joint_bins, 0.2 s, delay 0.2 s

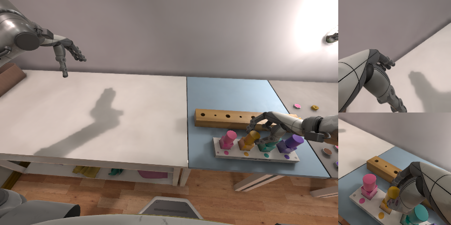R joints 103 109 -124 135 -103 23 -136, 399 -286 112, -7 32 -95, 98 20 0, 27, tips 15 28 134, 25 71 136, 6 72 135, -11 46 61. L joints 35 78 -14 118 68 -82 41, 608 440 235, 0 0 -100, -100 0 0, 104, tips 9 10 133, 25 -112 135, 6 -113 135, -11 -113 131. Torso joints 626. Base. Camera 130 6 540, 64 5 -77, 7 -100 0

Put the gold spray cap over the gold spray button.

128 128 128 128 128 128 128 30 127 128 128 128 128 128 128 128 128 128 128 128 128 128 128 128 128 128 128 255 128 128 128 128 128 128 128 128 128 128 128 128 128 128 128 128
